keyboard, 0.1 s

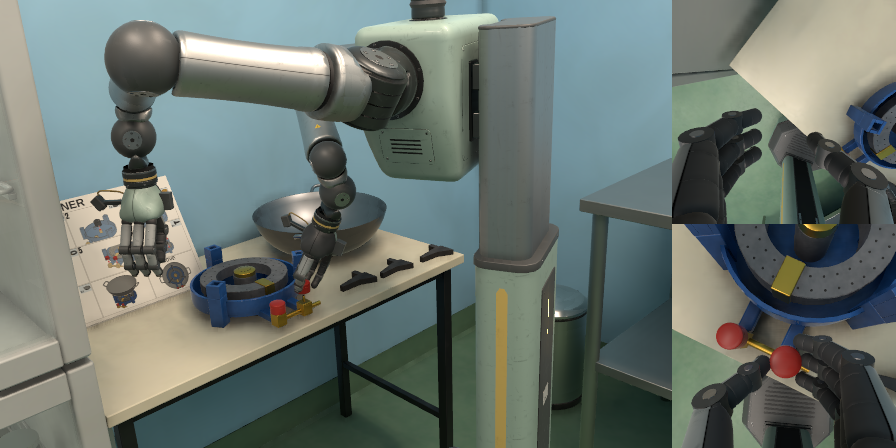R -113 600 1374, -39 91 15, 33 -2 94, 30, tips 0 -23 145, 23 19 146, 0 25 147, -23 19 146. L -371 448 1162, -1 100 -2, 15 2 99, 47, tips 0 33 145, 23 -31 147, 0 -31 147, -23 -31 147. Base. Camera 684, -2 32 95, 100 7 0

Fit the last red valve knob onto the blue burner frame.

R> d1 f2 s1 i1 x15 L> x1
